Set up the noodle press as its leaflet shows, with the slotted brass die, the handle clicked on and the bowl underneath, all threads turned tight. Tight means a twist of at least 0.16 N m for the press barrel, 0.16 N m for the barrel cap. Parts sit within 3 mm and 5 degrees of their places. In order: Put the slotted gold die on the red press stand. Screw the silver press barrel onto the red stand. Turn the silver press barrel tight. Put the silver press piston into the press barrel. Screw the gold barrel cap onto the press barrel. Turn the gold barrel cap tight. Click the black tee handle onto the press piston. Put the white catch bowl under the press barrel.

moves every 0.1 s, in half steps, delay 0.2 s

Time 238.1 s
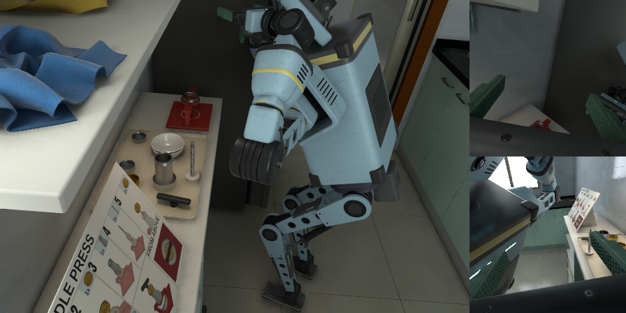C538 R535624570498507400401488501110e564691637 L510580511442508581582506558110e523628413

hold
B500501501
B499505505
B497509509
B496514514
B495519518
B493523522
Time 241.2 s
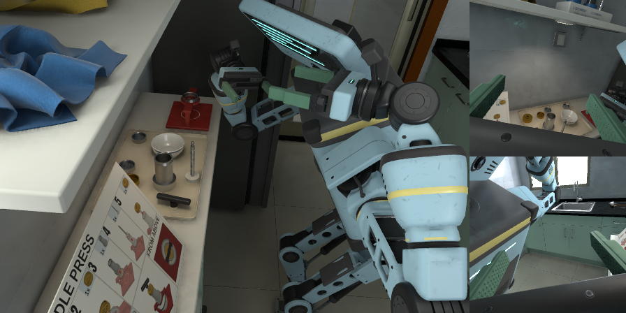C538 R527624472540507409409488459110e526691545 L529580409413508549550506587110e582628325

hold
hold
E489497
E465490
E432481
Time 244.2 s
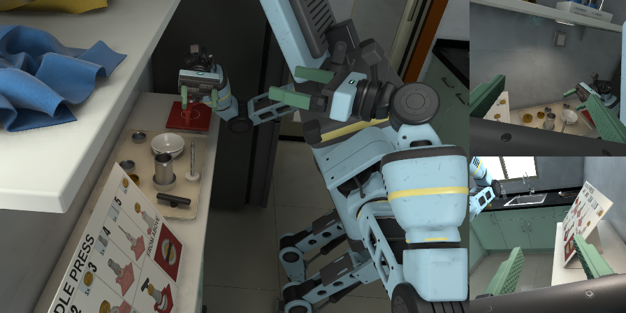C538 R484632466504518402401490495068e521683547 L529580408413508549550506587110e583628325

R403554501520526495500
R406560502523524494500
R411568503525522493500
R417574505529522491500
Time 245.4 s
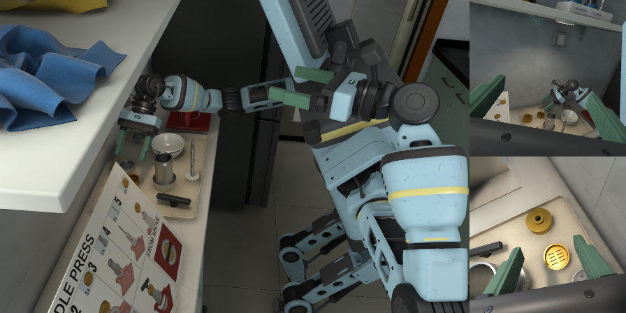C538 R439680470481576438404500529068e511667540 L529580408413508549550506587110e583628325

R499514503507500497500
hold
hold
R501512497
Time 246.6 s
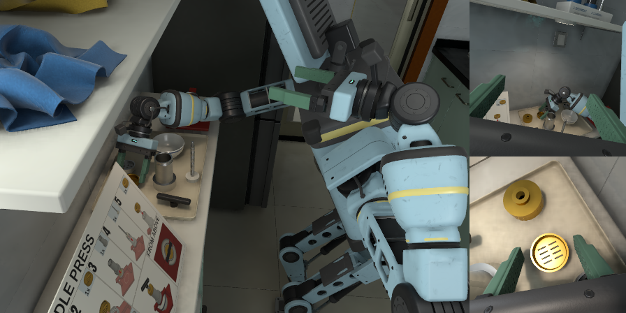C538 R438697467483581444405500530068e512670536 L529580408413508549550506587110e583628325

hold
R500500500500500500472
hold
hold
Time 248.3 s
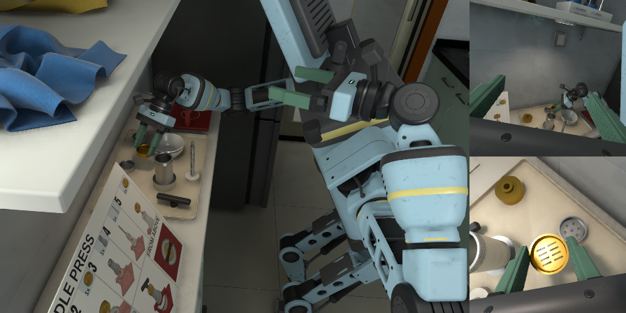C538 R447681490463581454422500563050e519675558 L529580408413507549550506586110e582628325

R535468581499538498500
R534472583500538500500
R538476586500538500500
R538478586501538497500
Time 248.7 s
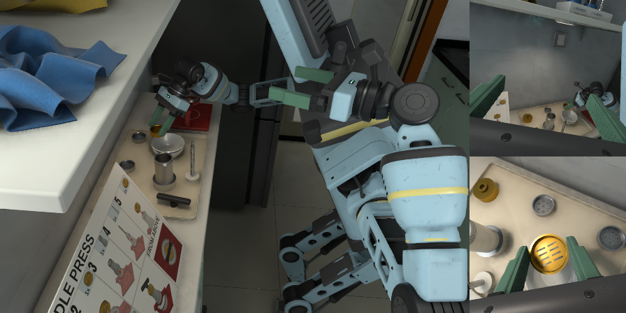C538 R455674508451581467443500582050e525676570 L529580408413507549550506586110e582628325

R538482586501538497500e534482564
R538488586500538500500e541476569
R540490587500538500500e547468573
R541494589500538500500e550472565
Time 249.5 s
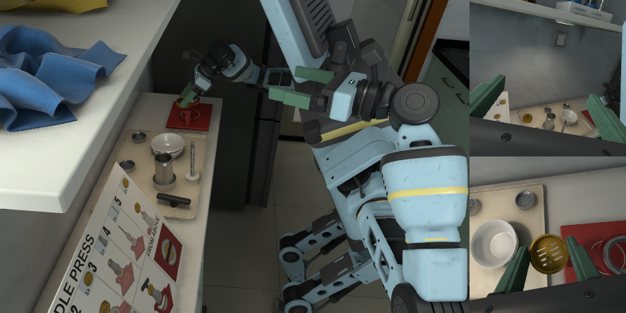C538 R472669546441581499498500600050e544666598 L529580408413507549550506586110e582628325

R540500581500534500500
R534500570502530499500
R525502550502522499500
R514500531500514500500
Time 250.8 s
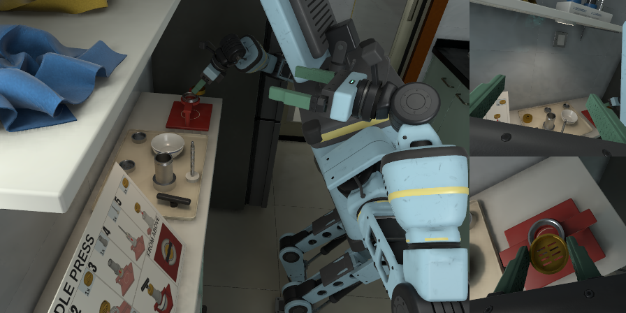C538 R479671569444581517529500596050e558663607 L529580408413508549550506587110e582628325

R486514502
R496518502
R500520500
hold
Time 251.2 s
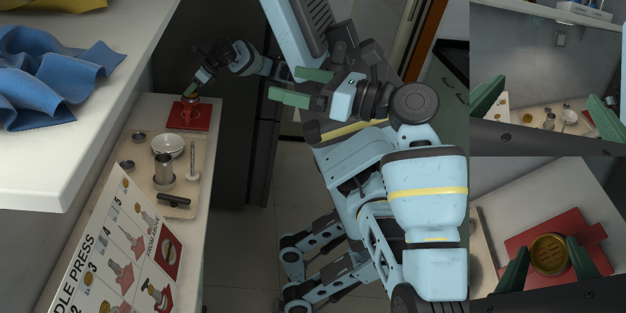C538 R473675569443581516527500596050e557665606 L529580408413508549550506587110e582628325

R500502500
hold
hold
R500504500499500498516
hold
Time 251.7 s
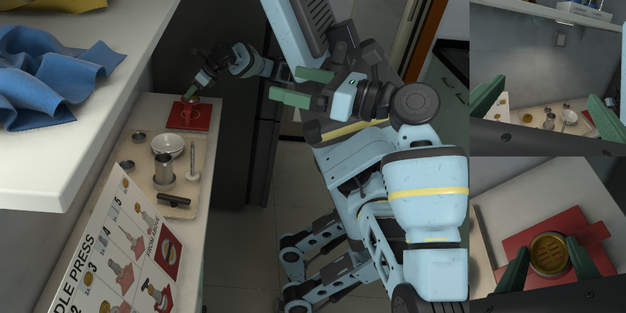C538 R473677569443581516527500596050e558665606 L529580408413507549550506587110e582628325

hold
R500504504502500499500
R503490501
R507474497
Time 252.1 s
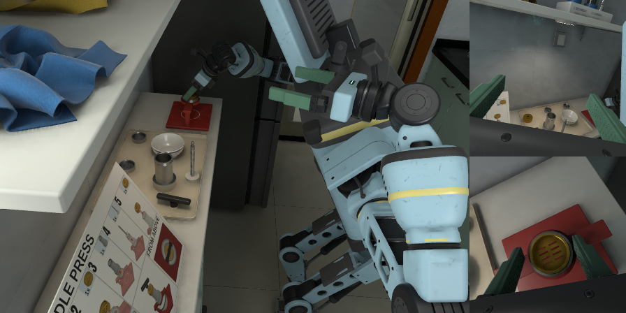C538 R473677569444581516527500596066e558665606 L529580408413508549550506587110e582628325

R510456484500494500500
R510446465502486495500
R503450439505472491500e451470485
R491464414507458486500e440460479
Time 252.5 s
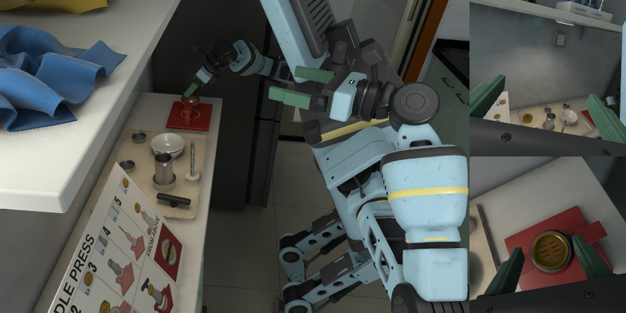C538 R475670567443581514524500597066e554663605 L529580408413507549550506587110e582628325

R486474398508448483500e435456473
R486478392508446483500e430456464
R486478394509446485500e433450460
R486476394509446485500e435444455
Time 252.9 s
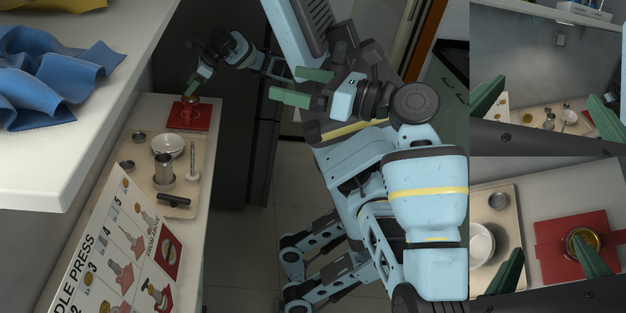C538 R473663548450586502491493599066e539653599 L529580408413508549550506587110e583628325

R487476396508446483500e435450444
R487478396508446483500e438452438
R487478396508446483514e443454434
R488476398508446483500e447448428
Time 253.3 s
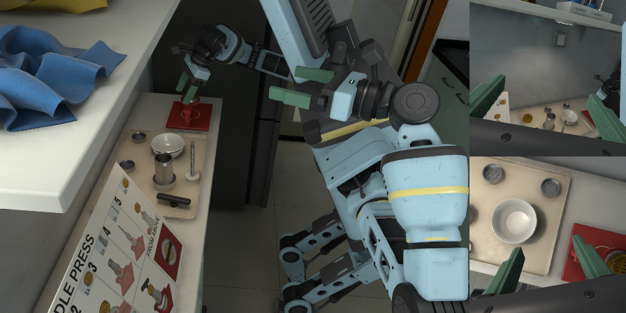C538 R471658525463592490451490587066e525642587 L529580408413508549550506587110e583628325

R488482398509444485500e449452418
R488488398509442485500e455450413
R489500399511442486500e461460406
R489512404512440488500e465474400
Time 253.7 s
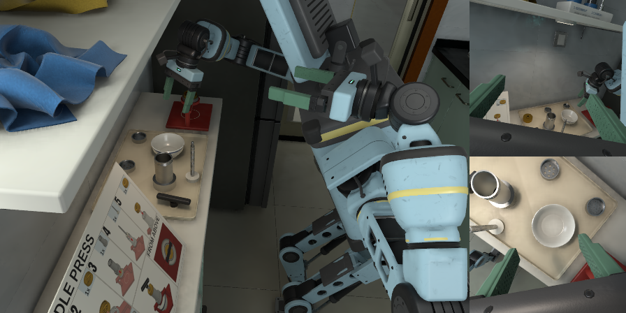C538 R468654502480597485419493558080e514631569 L529580408413508549550506587110e583628325

R489530408515438489500e471480399
R487546415516440491500e477492398
R491548427515444495500e486500407
R492552440513448499500e492510425
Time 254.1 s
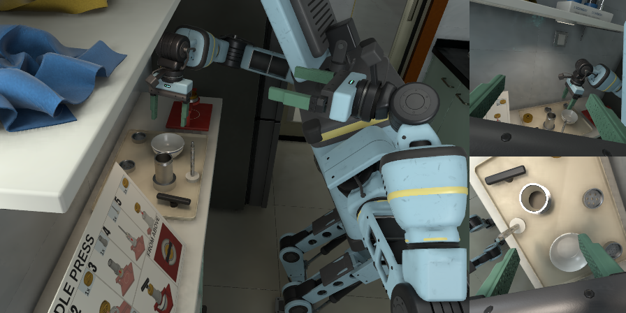C538 R465659482496599490401498516080e508627546 L529581408413508549550506587110e583628325

R491554458511460499500
R495540476508474498500
R499516487503486501500
R500508496
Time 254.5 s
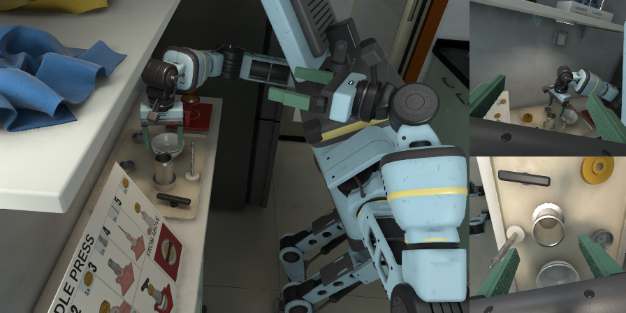C538 R464669470500600499402500482080e507629533 L529581408413508549550506587110e582628325

hold
hold
R499514498
R499530498
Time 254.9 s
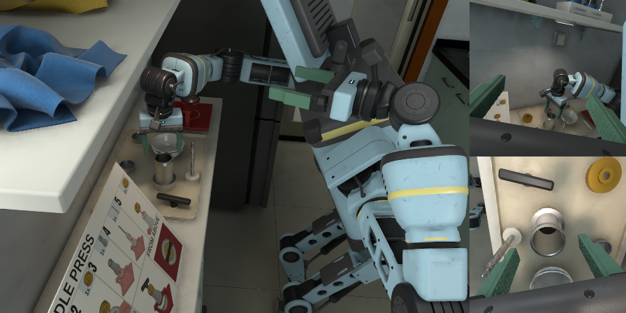C538 R464671469500600500403500478080e506630532 L529580408413508549550506587110e582628325

R500546500
R500554500
R500550500
R500540500
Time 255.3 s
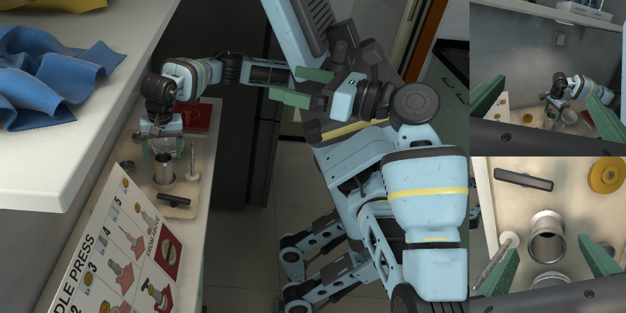C538 R464678469500600500402500478080e506634533 L529580408413508549550506587110e582628325

R500526500
R500516500
hold
R500502500
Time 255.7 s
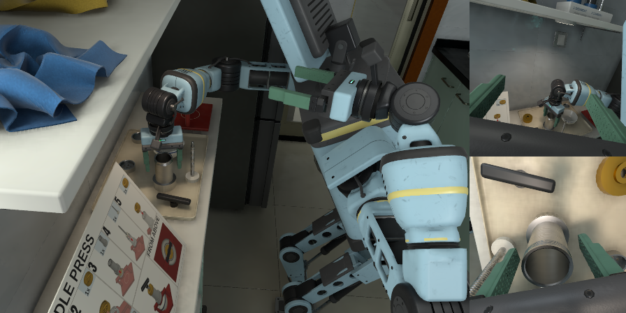C538 R464686469500600499402500478080e506638533 L529580408413508549550506587110e582628325

R500500500502500499460
hold
R500500500500500500500
hold
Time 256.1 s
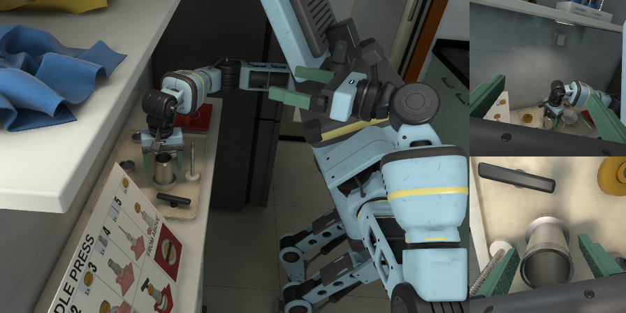C538 R464686469500600500402500478072e506638533 L529580408413508549550506587110e582628325

hold
hold
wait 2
R498484501
R498466505500496500500
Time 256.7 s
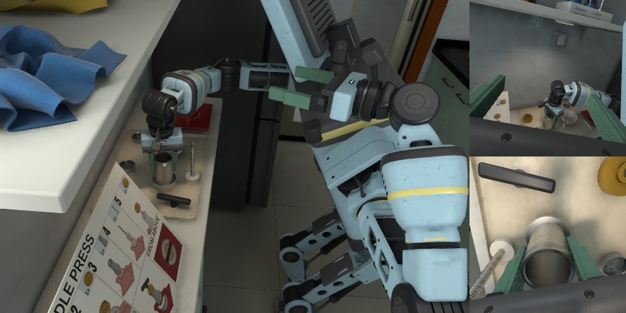C538 R464686469500600500402500478052e506638533 L529580408413508549550506587110e582628325

R500442520500488500500
R504426538500478500500
R503422554500470500500
R502430567500466500500
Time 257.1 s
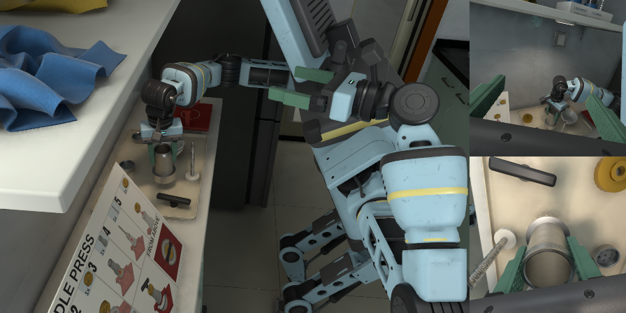C538 R464675473500600500405500469052e506632537 L529580408413507549550506587110e582628325

R500442577500464500500e512456565
R503450582499462498500e517458569
R503460589499462498500e521470570
R503466593500462500500e528470575
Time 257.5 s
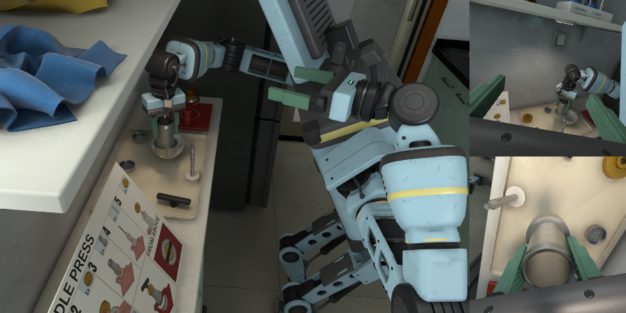C538 R464663489500600500417500445052e509624550 L529581408413508550550506586110e583628325

R504482599502464499500e527486573
R502484600500464500500e528496571
R503486602500462500500e533500571
R503488602500462500500e536486565
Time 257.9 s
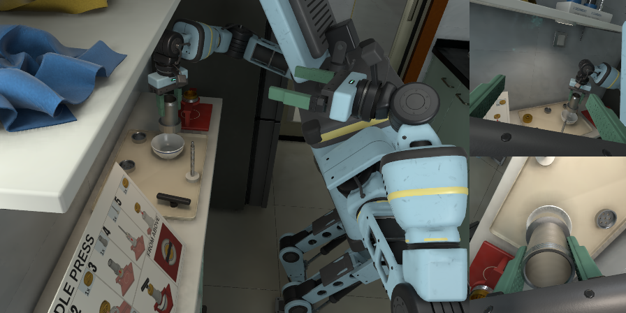C538 R464658511500600500436500424052e515621567 L529580408413507549550506587110e582628325

R503486602500462500500e538482559
R503488602500464500500
R505488601500464500500
R503490602500462500500
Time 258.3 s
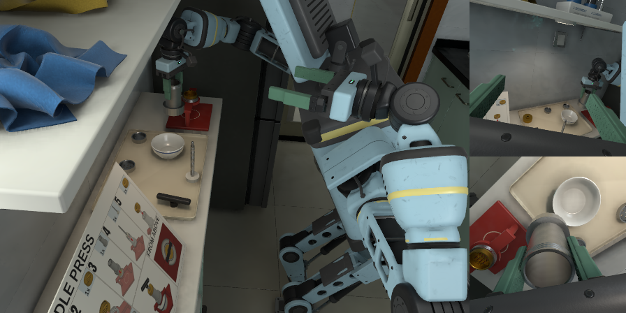C538 R465655533500600500460499408052e523619581 L529580408413507549550506587110e582628325

R503496602502462499500
R504504599502464499500
R503510589500466500500
R503512578500470500500
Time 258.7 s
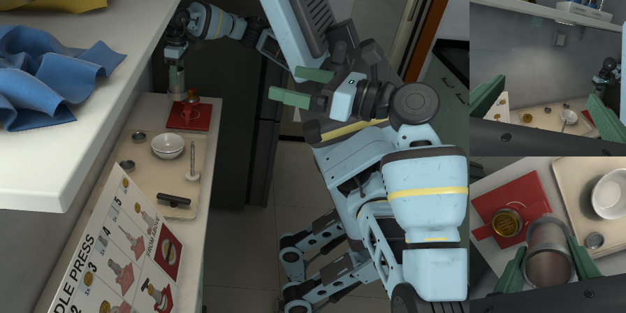C538 R466655555500600500487500401052e531622590 L529580408413508549550506586110e582628325

R502510556500478500500
R503506534500486500500
R500502515
hold
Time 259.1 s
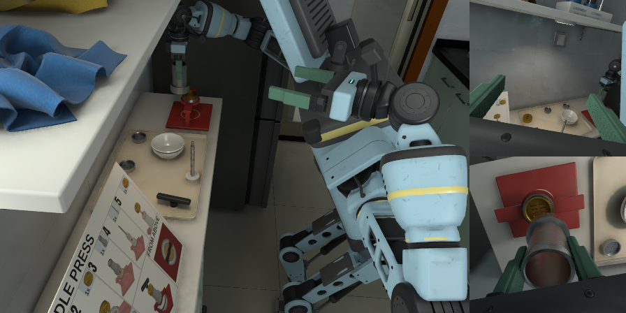C538 R466657568500600499504499400052e535624595 L529580409413508549550506587110e582628325

hold
hold
R513500500
R529502500e522500519
R538504502e531502525
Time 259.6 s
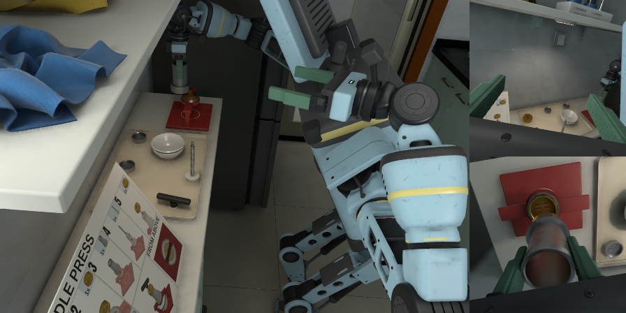C538 R466658569500600500505500400052e536625596 L529580408413508549550506587110e582628325

R540506501e528502522
R529510500
R513510500
R504514500
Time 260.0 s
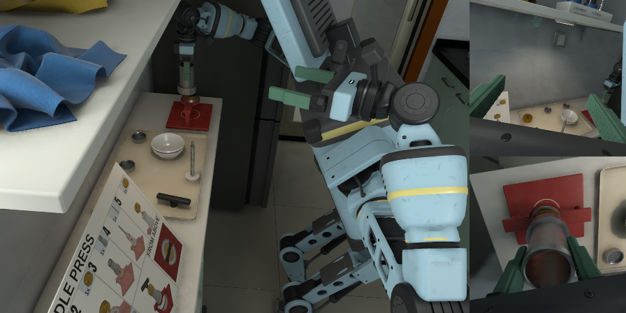C538 R474659569500600500505500400052e542625601 L529581409413508549550506587110e582628325

R500520500
R500522500
R500518500
R500508500
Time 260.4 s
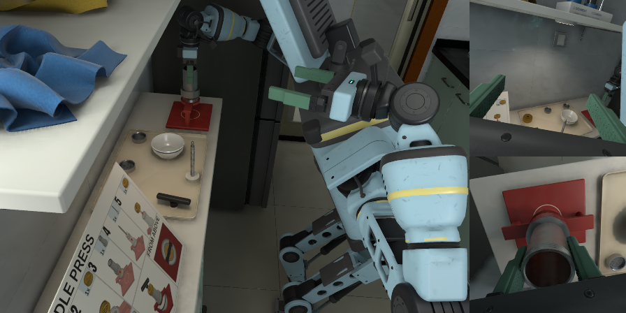C538 R475663569500600500505500400052e543627602 L529580408413508549550506587110e582628325

hold
hold
R499500498500542500500
R499502498500586500500
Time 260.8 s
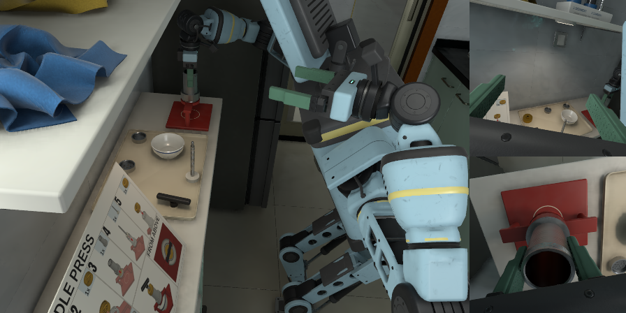C538 R475665569500600500505500400052e543628602 L529580408413508549550506587110e582628325

R498502501500602500500e499494498
R498502501500604500500
R498502501502604499500
R498502501502604499500
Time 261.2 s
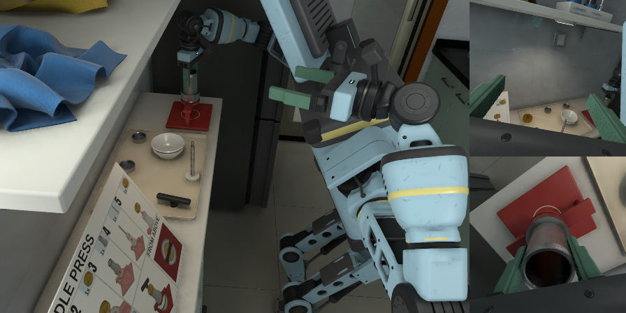C538 R475665569500600500447500415052e543627602 L530580408413507549550506587110e582628325

R501502502502604499500
R501502502502604499500e504490500
R501502502502602499500
R501502502502602499500
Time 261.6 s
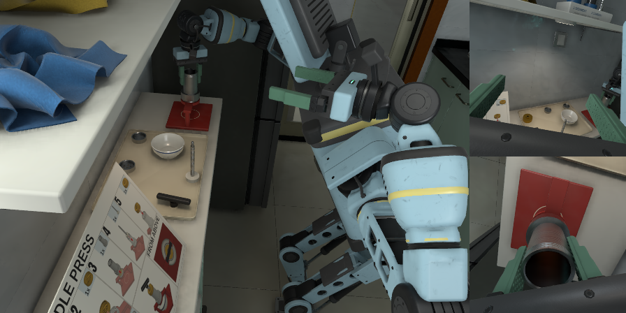C538 R475665569500600499403500478052e543626602 L529580408413508549550506587110e582628325

R501502502502604499500
R501502502502604499500
R503502501501604497500
R503502501501604497500e502492499
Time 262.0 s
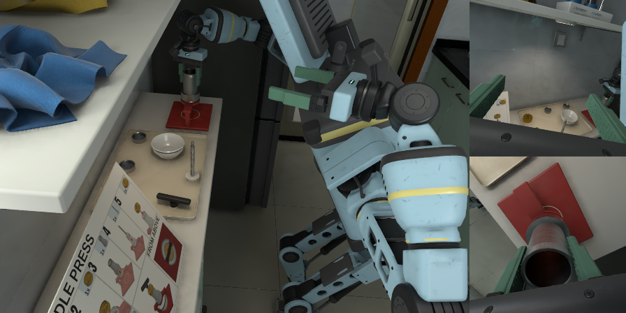C538 R474665569499600499415500552052e543626602 L529580408413508549550506587110e583628325

R503502501501602497500
R504502500501602497500
R504502500501604497500
R504502500501604497500
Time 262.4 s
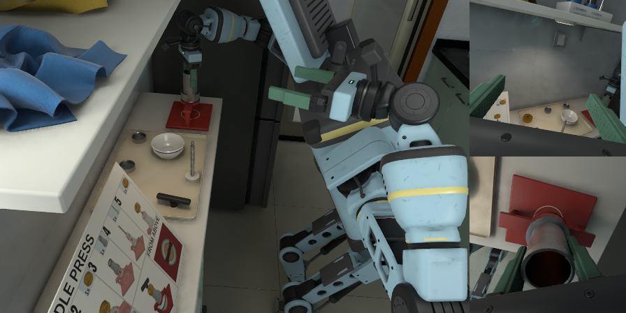C538 R474665569499600500476500597052e543625602 L529580408413508549550506587110e582628325

R504502500499602498500e503496501
R504502498499602498500
R504502498499604498500
R504502498499604498500e499494498
